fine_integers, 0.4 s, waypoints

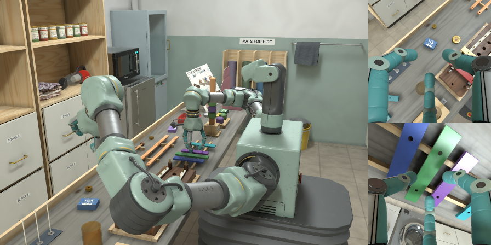R 401 -402 58, 0 1 -100, 1 -100 -1, 45, tips 0 -30 146, 27 15 147, -27 16 147. L 492 248 326, 53 -53 -67, -38 -85 37, 43, tips 0 30 147, 26 -15 146, -25 -15 147. Base. Camera -67 1060 665, 31 -90 -30, -94 -33 -1
40121,-40197,5778,-31330,-205,0,4515,0,-2997,14637,2654,1543,14669,-2689,1554,14674,49196,24822,32621,24654,-3240,8820,4347,0,3007,14678,2555,-1489,14639,-2549,-1497,14668,0,0,0

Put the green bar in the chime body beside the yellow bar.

40209,-40163,2460,-31459,-205,4,4490,0,-3051,14623,2665,1547,14649,-2655,1544,14665,49169,24821,32641,24642,-3235,8825,4378,0,3022,14679,2548,-1540,14682,-2574,-1524,14678,5,8,0
